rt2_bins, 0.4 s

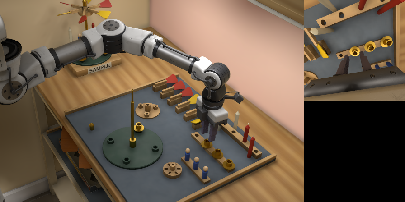R 776 -295 71, 0 0 -100, -9 -100 1, 32. Base. Camera 69 -1061 973, 43 67 -60, 85 -52 2

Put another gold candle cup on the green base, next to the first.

0 128 127 125 128 128 128 180 128 128 128
